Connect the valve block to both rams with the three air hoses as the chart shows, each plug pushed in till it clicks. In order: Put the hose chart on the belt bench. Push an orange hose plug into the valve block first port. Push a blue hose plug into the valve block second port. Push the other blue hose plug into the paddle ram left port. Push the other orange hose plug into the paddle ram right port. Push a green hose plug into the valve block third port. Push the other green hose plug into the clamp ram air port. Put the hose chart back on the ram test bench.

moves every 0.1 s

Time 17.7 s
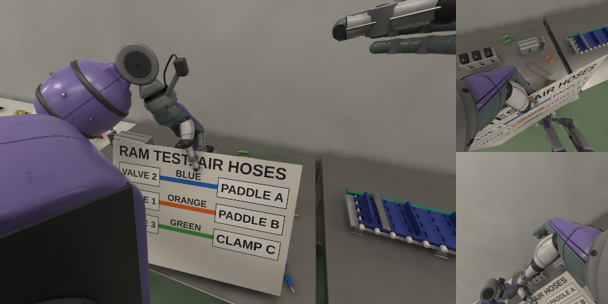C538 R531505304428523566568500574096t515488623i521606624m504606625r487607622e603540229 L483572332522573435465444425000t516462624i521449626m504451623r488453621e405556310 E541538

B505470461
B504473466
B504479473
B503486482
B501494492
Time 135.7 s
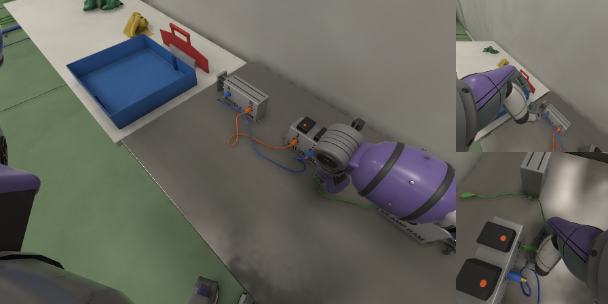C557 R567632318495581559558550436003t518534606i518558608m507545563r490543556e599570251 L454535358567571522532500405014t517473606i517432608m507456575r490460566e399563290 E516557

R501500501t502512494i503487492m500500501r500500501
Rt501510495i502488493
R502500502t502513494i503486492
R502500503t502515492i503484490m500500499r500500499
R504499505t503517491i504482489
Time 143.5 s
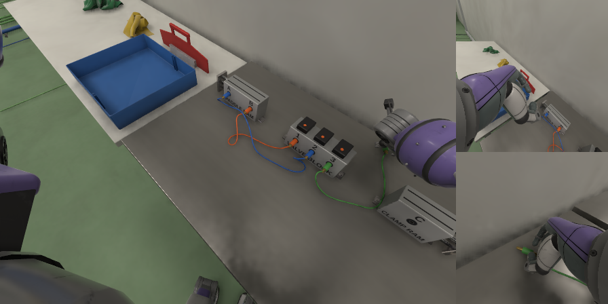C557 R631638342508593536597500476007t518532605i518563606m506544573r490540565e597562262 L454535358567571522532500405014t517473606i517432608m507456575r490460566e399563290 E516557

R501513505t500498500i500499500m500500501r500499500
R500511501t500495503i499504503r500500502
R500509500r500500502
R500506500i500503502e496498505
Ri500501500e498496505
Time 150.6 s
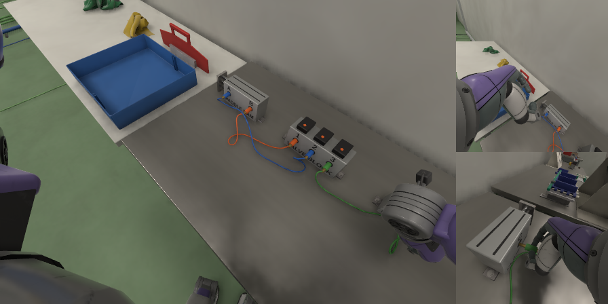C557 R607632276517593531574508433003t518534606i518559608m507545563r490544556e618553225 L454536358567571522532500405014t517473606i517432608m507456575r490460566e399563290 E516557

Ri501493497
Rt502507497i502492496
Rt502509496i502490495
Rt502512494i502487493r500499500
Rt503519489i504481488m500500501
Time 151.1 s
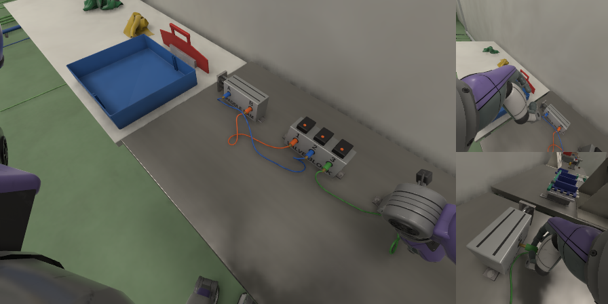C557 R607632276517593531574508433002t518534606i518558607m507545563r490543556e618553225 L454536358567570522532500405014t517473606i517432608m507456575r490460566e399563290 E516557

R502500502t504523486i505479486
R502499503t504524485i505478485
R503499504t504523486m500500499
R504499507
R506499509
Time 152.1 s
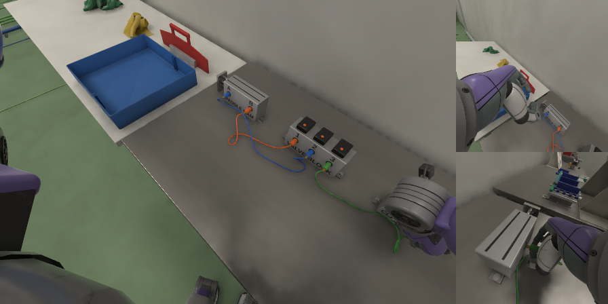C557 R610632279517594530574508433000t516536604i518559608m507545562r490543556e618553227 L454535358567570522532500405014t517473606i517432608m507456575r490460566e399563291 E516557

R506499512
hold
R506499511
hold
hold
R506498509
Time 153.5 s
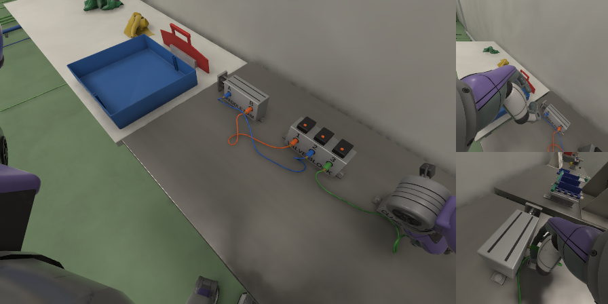C557 R611632279517594531574508433001t515536604i518559608m507545562r490543556e618553227 L454535358567570522532500405014t517473606i517432608m507456575r490460566e400563291 E516557

R507498510
hold
R506499511
hold
R505498512
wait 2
R504499508
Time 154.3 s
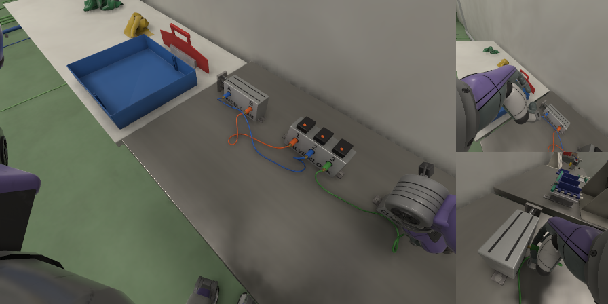C557 R611632280517594531574508433000t515536604i518559608m507545562r490543556e618553227 L454535358567570522532500405014t517473606i517432608m507456575r490460566e400563291 E516557

R502499505
R501500503
R501500501
R501500500
hold
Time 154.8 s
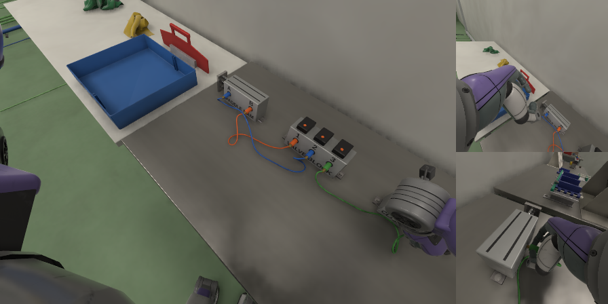C557 R611632279517593532574509433001t517536604i518558608m507545562r490543556e618553226 L454536358567571522532500405014t517473606i517432608m507456575r490460566e399563290 E516557

hold
R500500500500500500500t503522487
hold
hold
hold
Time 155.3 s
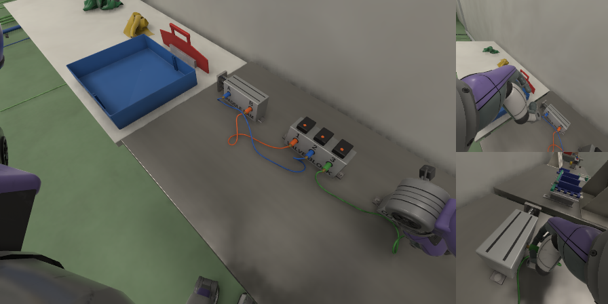C557 R610632278518593532574509433001t517536605i518559608m507545562r490543556e617553225 L454536358567571522532500405014t517473606i517432608m507456575r490460566e399563290 E516557

Rt503519489i504480486
Rt501508496i502490495
Rt500499500i500499500
R501500500t500499500i499501500
Rt500498500i499501500
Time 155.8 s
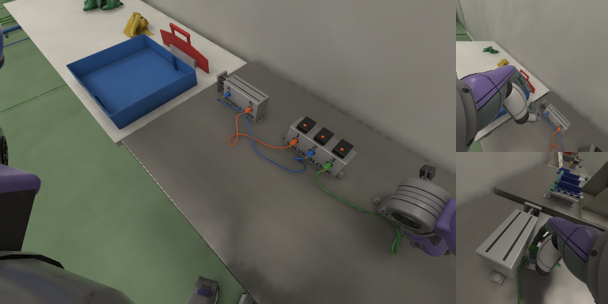C557 R611632278517593532574509433004t516534605i518561609m507545562r490543556e618553225 L454536358567571522532500405014t517473606i517432608m507456575r490460566e399563290 E516557

Ri500501499
Rt500496501i500504499m500500501
Rt500491502i499509499m500499505r500498505
R500499500t501490502i499507499m500498507r500499505
Rt501496500i500503500m500498507r500499505
Rt501501499m500500506r500499505
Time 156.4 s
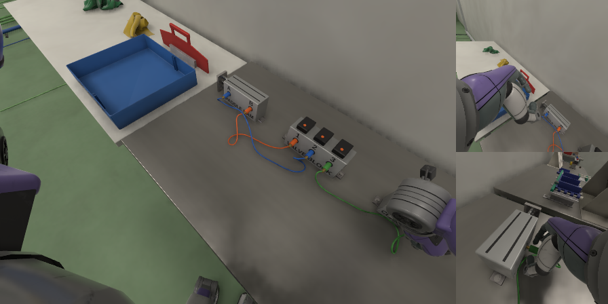C557 R611632278517593532574509433017t517524607i517569607m507543569r490541561e618552225 L454536358567571522532500405014t517473606i517432608m507456575r490460566e399563290 E516557

Ri500499500m500501504r500499505
Rt500501500m500500502
Rm500500502
Rm499500502
R498500499500502500500m499501502
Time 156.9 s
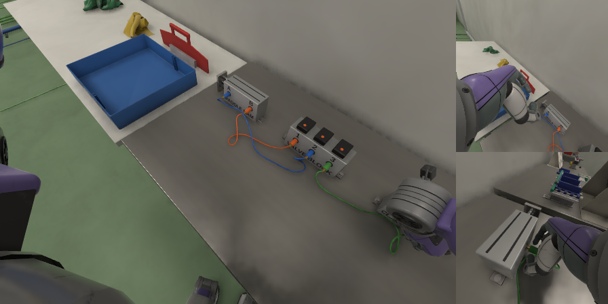C557 R611632278517593532574509433014t517526606i517568607m506543573r490540566e618552225 L454536358567571522532500405014t517473606i517432608m507456575r490460566e399563290 E516557

R496500497500504500500m500501502
R495500497500505500500
R496500497500505499500
R497500498m500500499
R498500499500501500500
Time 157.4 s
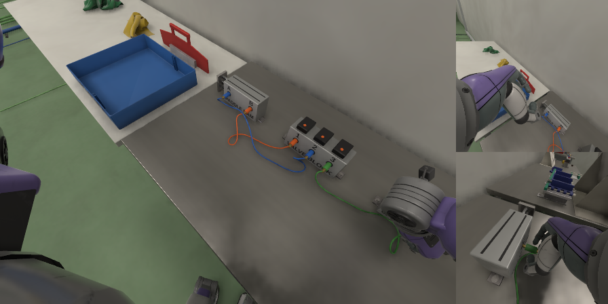C557 R609632277520593530569508428015t517526606i517568607m506544575r490540566e617554226 L454536358567571522532500405014t517473606i517432608m507456575r490460566e399563290 E516557

hold
hold
Rt500502500i500499500
Rt500505500i500495500
hold
Ri500495500
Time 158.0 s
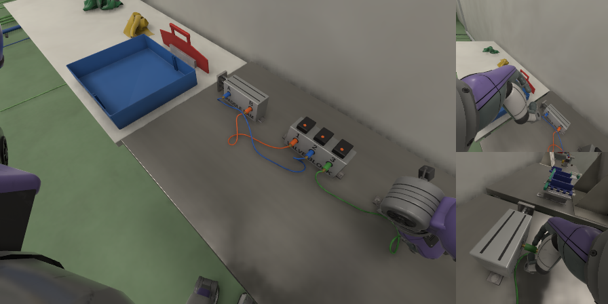C557 R609632277520593530569509428009t517530606i518564608m506544574r490540566e617554226 L454536358567571522532500405014t517473606i517432608m507456575r490460566e399563290 E516557

Rt500502500i500495500
Ri500495500
Rt500502500i500495500
Rt500503500i500501500
Rt500502499i500498499
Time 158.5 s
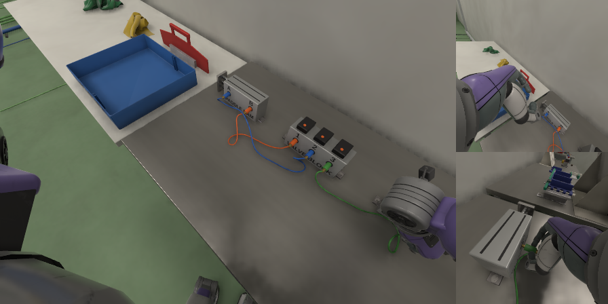C557 R609632277520593530569509428004t517533607i518560608m506544574r490540566e617554226 L454536358567571522532500405014t517473606i517432608m507456575r490460566e399563290 E516557

Rt501510494i502488493m500500498r500500498
Rt503518489i505480487m500500497r500500497
Rt503522486i505478484m500500497r500500497
Ri505479485m500500497r500500497
Rt503522486i505478484m500500497r500500497
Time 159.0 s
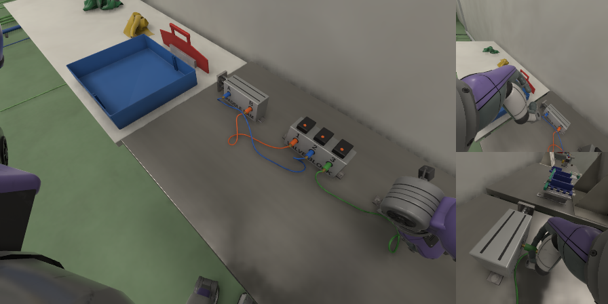C557 R609632277520593530569509428001t518535606i518558608m506544570r490540562e617554226 L454536358567571522532500405014t517473606i517432608m507456575r490460566e399563290 E516557

Rt503522486i505477484m500500497r500500497
R501500500m500500497r500500497
hold
Ri505477482m500500497r500501498
hold
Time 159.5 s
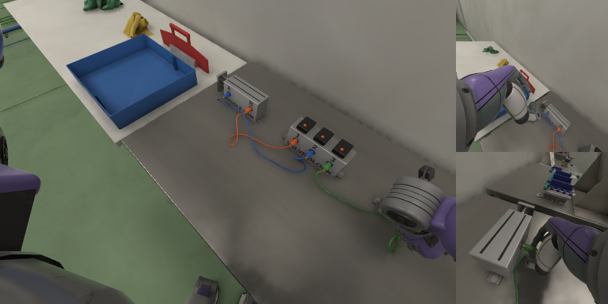C557 R609632277520593530569509428001t518535606i519558608m506544566r490541558e617554226 L454536358567571522532500405014t517473606i517432608m507456575r490460566e399563290 E516557

hold
R501500501m500501498r500501499
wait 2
R501500502r500501499
R502500503
R504500505
R505499509
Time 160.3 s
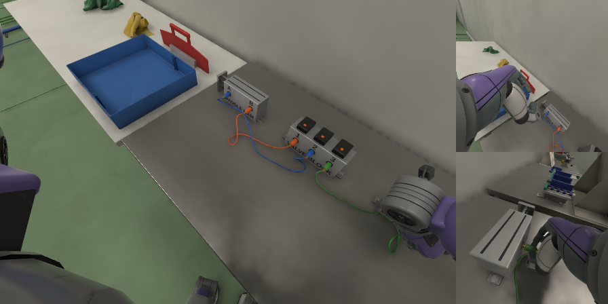C557 R609632277520593530569508428001t517535606i518558608m506545563r490543556e617554227 L454536358567570522532500405014t517473606i517432608m507456575r490460566e400563291 E516557

R507499512
R508499513
R508499513
R508499512
R508499511
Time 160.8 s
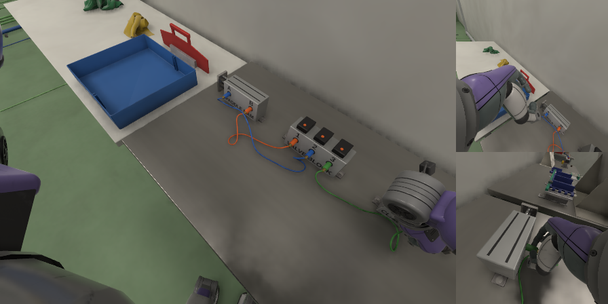C557 R611631279520593529568508427001t515536605i518559608m506545563r490543556e617554228 L454535358567570522532500405014t517473606i517432608m507456575r490460566e400563291 E516557

R506500508
hold
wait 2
R504500506
R502500503
R500500501
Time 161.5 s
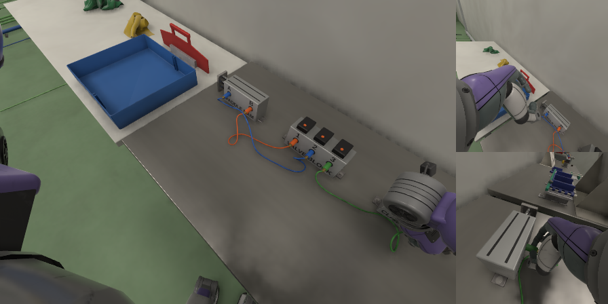C557 R610631279520593530568508428001t516536605i518558608m506545563r490543556e617554227 L454535358567570522532500405014t517473606i517432608m507456575r490460566e399563291 E516557

R499500499
R499500499
R498500499
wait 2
Rt503517490i504482488
Rt501506497i501493497
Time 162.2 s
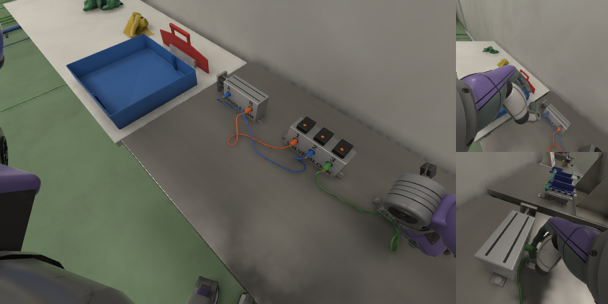C557 R610631278520593530569508428001t517535606i518558608m506545563r490543556e617554227 L454536358567571522532500405014t517473606i517432608m507456575r490460566e399563290 E516557

R499501499t500499500i501500500
Rt500499500i500501500
Rt500498500i500502500
Rt500497500i500502499
Rt499494500i499506499m500500502r500499502
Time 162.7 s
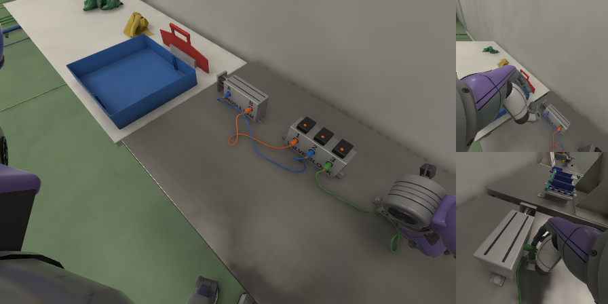C557 R610632278520593530569508428005t517532606i519561609m506545563r490543556e617554227 L454536358567571522532500405014t517473606i517432608m507456575r490460566e399563290 E516557

Rt499491501i498509499m500499505r500499505
Rt500495500i499506499m500500506r500497506
Ri500502500m500500506r500498506
Rm500500506r500499505
Rt500501500
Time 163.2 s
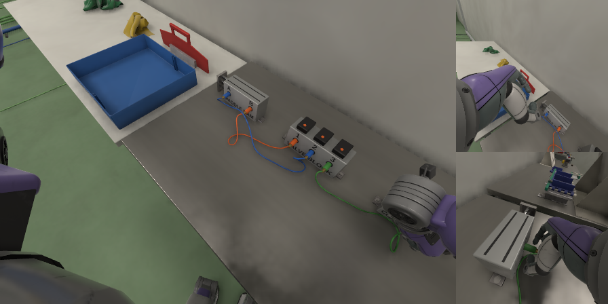C557 R610632278520593530569508428016t517525606i517568608m506544572r490540564e617554227 L454536358567571522532500405014t517473606i517432608m507456575r490460566e399563290 E516557

Rm500499503r500500502
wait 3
R501499501
hold
R500500500
R499500499
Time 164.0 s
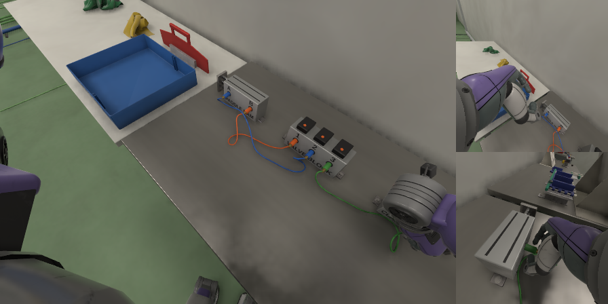C557 R610631278520593530569509428015t517526606i518568608m506543574r490540566e617554227 L454536358567571522532500405014t517473606i517432608m507456575r490460566e399563290 E516557

R499498499
R498494497
R496491495
R495487493
R493484492
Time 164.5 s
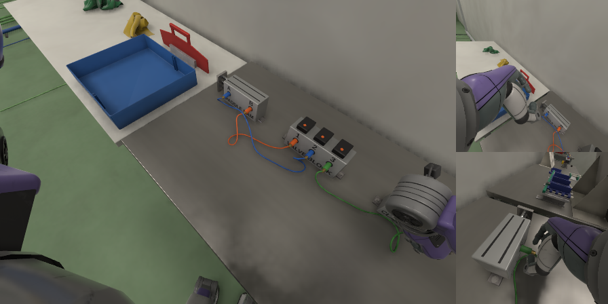C557 R608629276520593530569509428015t517526606i518568608m506543574r490540566e618552225 L454536358567571522532500405014t517473606i517432608m507456575r490460566e399563290 E516557

R492483494499497500500
R491484497497492501500
R490482503496487502500
R489479508495484504500
R491479513495483505500
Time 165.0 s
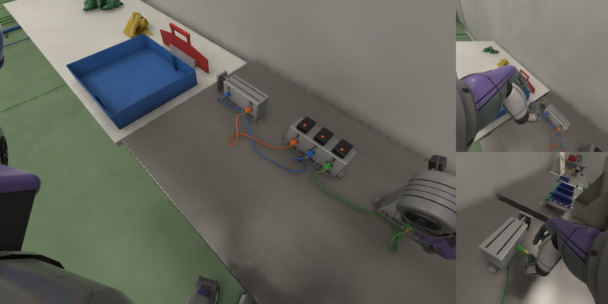C557 R603618276512595528580507440015t517526606i518568608m506543574r490540566e619548223 L454536358567571522532500405014t517473606i517432608m507456575r490460566e399563290 E516557

R495480517496483505500
R498481521497483505500
R499482522497483506500
R501481523497483507500
R502481523497483507500
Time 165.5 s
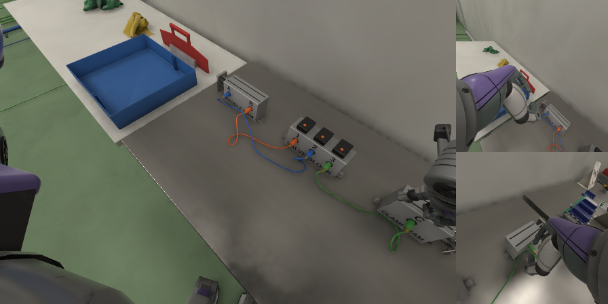C557 R601609285496597523593513465015t517526606i518568608m506543574r490540566e620543224 L454536358567571522532500405014t517473606i517432608m507456575r490460566e399563290 E516557

R504482522498484507500
R505481522498484507500
R506481521499483507500
R507480520499483508500
R508479518499484508500
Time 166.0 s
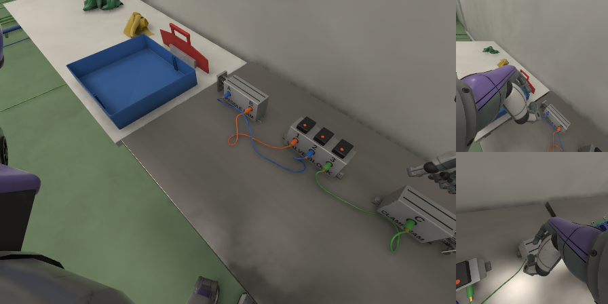C557 R603597298475596514597526497015t517526606i518568608m506543574r490540566e621538223 L454536358567571522532500405014t517473606i517432608m507456575r490460566e399563290 E516557

R509478517499483507500
R509477515499483507500
R509476512500484508500
R510474510500483508500
R511474508500483508500
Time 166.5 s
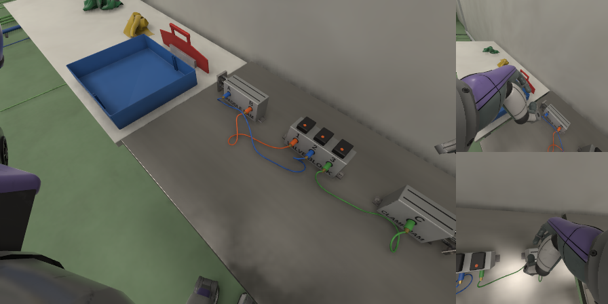C557 R607584305459591503588539525015t517526606i518568608m506543574r490540566e622534223 L454536358567571522532500405014t517473606i517432608m507456575r490460566e399563290 E516557

R511473506500483508500e501490501
R511472503500484507500
R512470500501484507500
R512468496501483508500
R513467493501483508500
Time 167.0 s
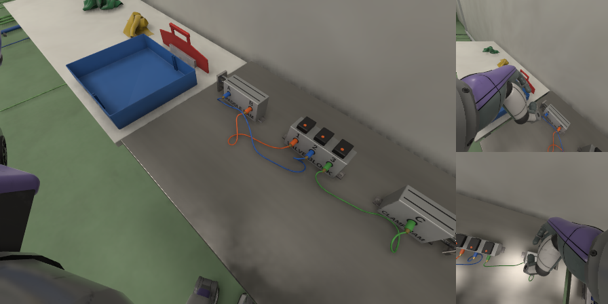C557 R613568305447584489570551550015t517526606i518568608m506543574r490540566e622529223 L454535358567570522532500405014t517473606i517432608m507456575r490460566e399563290 E516557

R513466490501483508500
R513464486501483508500
R513464483501484507500
R511468483501486506500
R509474484501489505500
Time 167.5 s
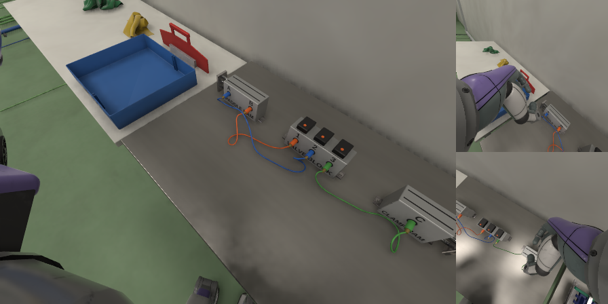C557 R619549297442577474545557569015t517526606i518568608m506543574r490540566e622526224 L454535358567570522532500405014t517473606i517432608m507456575r490460566e399563290 E516557

R506482488500492503500
R504488492500495502500
R502494496
hold
hold
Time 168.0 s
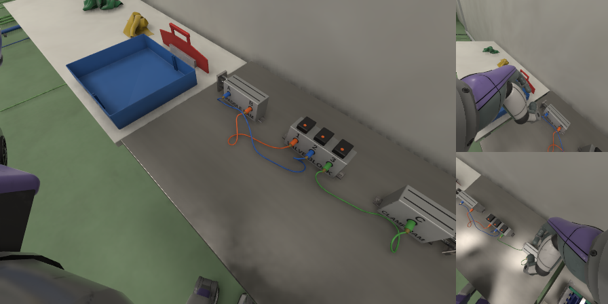C557 R621543293441575470537558573015t517526606i518568608m506543574r490540566e622524224 L454535358567571522532500405014t517473606i517432608m507456575r490460566e399563290 E516557

hold
hold
hold
R500500501
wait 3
Rt500499501i499501502
Rt501494509i499508511m499501512r500499505
Rt501481517i500522517m498510532r499502527
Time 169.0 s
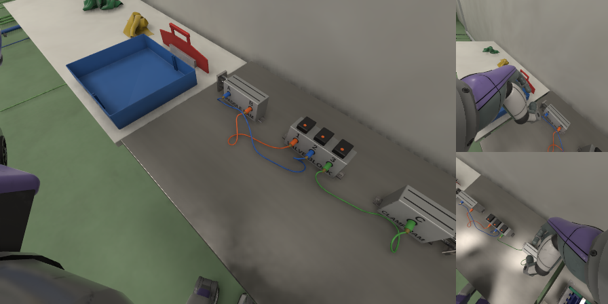C557 R621543293441575470537558573021t518522612i516574616m506543582r490539570e622524224 L454535358567571522532500405014t517473606i517432608m507456575r490460566e399563290 E516557

Rt500470515i502528513m498538546r497529551
Rt500470507i504523505m498559536r497557548
Rt498482500i504512500m500543517r499557525
Rt498492498i503507498m500524501r500533505
Rt498497499m500511499r500516498
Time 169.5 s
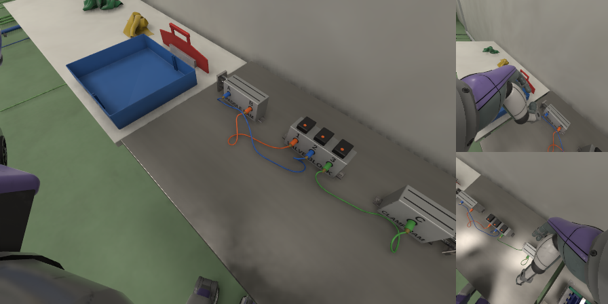C557 R621543293441575470537558573096t516489623i521603625m504601625r488599623e622524224 L454535358567571522532500405014t517473606i517432608m507456575r490460566e399563290 E516557

Rr500509498
hold
B497498499
Rr500501500 B490494497
B481488494
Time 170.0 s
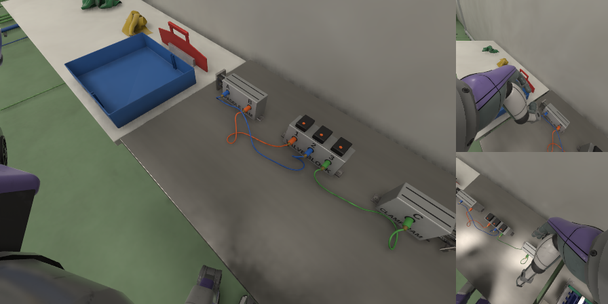C557 R621543293441575470537558572096t515488623i521602625m504606625r488607621e622524223 L454536357567571522532499405014t517473606i517432608m507456575r490460566e399563289 E516557

B473483491
B466479489
B459475487
B454471485
B450469484
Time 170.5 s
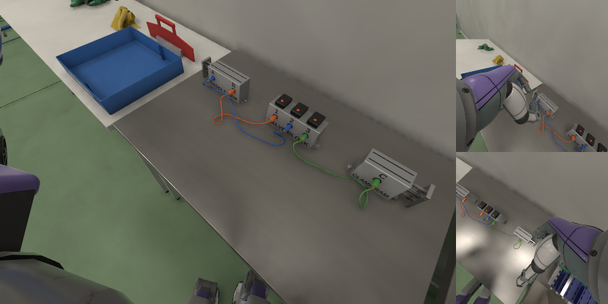C557 R621543293441575470537558572096t515488623i521602625m504606625r488607621e621524228 L454535358567570522532500405014t517473606i517432608m507456575r490460566e398563292 E516557

B445466482
B441465481
B440464480
B440463481
B440463481
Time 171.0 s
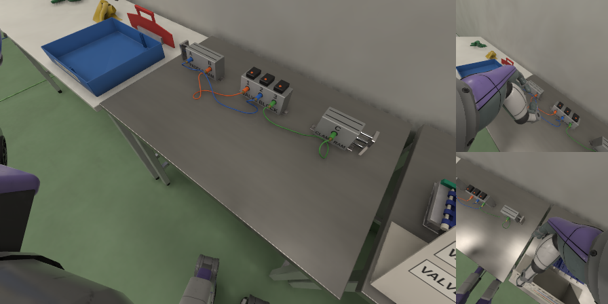C557 R621543293441575470538558573096t515488623i521602625m504606625r488607621e621524229 L454535358567570522532500405014t517473606i517432608m507456575r490460566e398563293 E516557

B442465481
B446468482
B451470484
B456473486
B462476487
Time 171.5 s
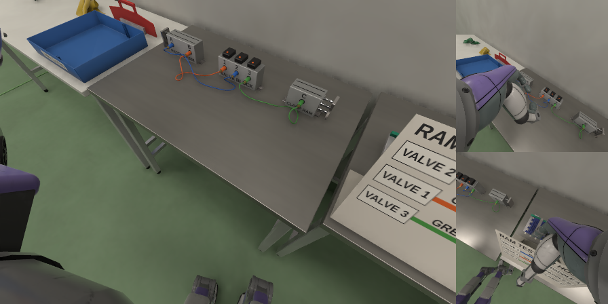C557 R621543293441575470537558573096t515488623i521602625m504606625r488607621e621524228 L454535358567571522532500405014t517473606i517432608m507456575r490460566e398563292 E516557

B468480489
B474484492
B483490495
B491495497
hold
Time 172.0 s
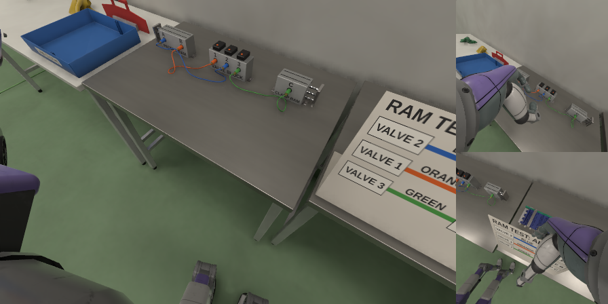C557 R621543293441575470537558573096t515488623i521602625m504606625r488607621e622525225 L454535358567571522532500405014t517473606i517432608m507456575r490460566e399563291 E516557

hold
hold
hold
hold
E498500
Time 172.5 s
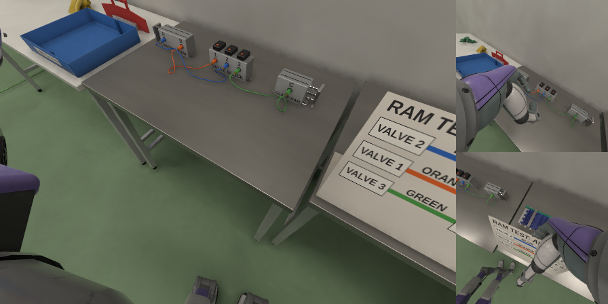C557 R621543293441575470537558573096t515488623i521602625m504606625r488607621e622524225 L454535358567571522532500405014t517473606i517432608m507456575r490460566e399563290 E516557

E481495
E452487
E419478
E396471
E389469
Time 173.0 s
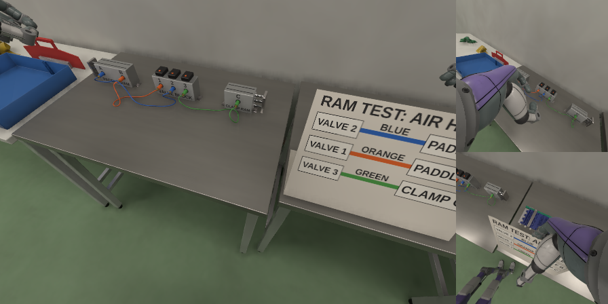C552 R594545329455575452511558581096t515488623i521602625m504606625r488607621e617526265 L415537334556571543561500421014t517473606i517432608m507456575r490460566e386565253 E497552

E403473
E435482
hold
hold
hold
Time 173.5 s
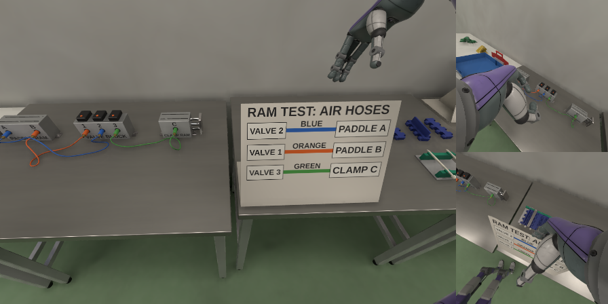C547 R563547351470575442488558581096t515488623i521602625m504606625r488607621e603528296 L389538306542571557581500442014t517473606i517432608m507456575r490460566e384566219 E480547

hold
hold
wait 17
R499508509t500509502i500499500m500497500r500496500
R497518519t500514502i500493500m500491500r500490500
R496528529t500516501i500491500m500488500r500488500
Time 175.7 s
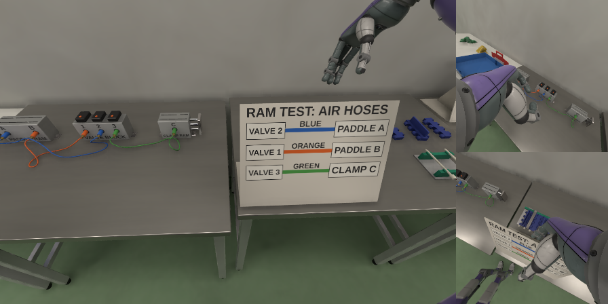C547 R562552357470575441487558581085t515498625i521596627m504600625r488600621e601529298 L389539305541571558581500442014t517473606i517432608m507456575r490460566e384566219 E480547

R496533533t500511500i500493499m500488500r500488500
R496534528t500510499i500492499m500488500r500487500
R497529518t500512500i500490500m500488500r500488500
R499522509t500513500i500489500m500488500r500488500
R500515503t500511500i500488500m500488500r500488500
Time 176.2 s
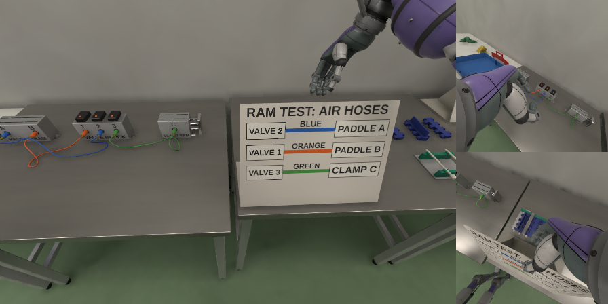C547 R560566367470575441487558580049t515517625i521581626m504581625r488580621e593533305 L389538305541571558581500442014t517473606i517432608m507456575r490460566e384566219 E480547

R500508501t500509500i500488500m500488500r500488500
Rt500502500i500498500m500499500r500496500
Rt501517496i500490498m500495499r500496500
Rt500501500i500496500m500496500
Rt500509498i500492499m500495499r500498500
